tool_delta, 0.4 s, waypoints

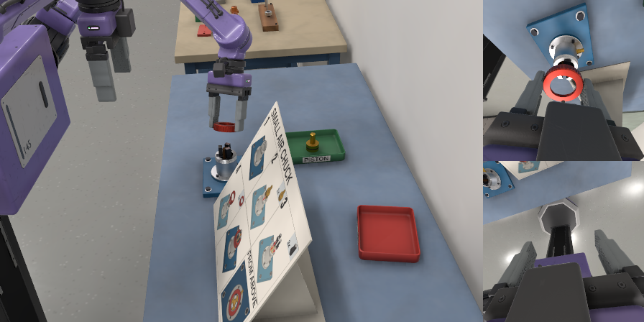R -231 414 849, 0 100 0, -6 0 -100, 94. L -72 699 1163, -12 92 -38, 90 -6 -43, 58. Base. Camera 835, -3 57 82, 100 5 0

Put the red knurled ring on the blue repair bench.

R500499500500500500500 L573466489515535545490 B500500500
